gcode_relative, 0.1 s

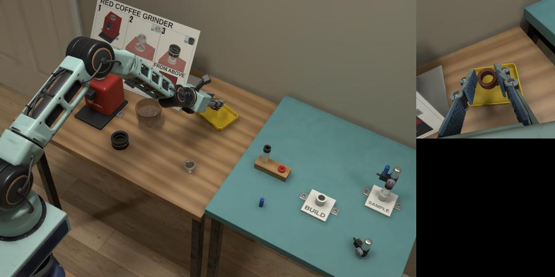R 798 -150 874, 76 -14 -63, -18 -98 1, 38. Base. Camera -372 -720 2177, 58 29 -76, 49 -87 4

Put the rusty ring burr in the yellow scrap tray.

G91 G1 X0.0 Y-0.1 Z-1.8 A0.0 B-0.1 C-0.1 S0.0
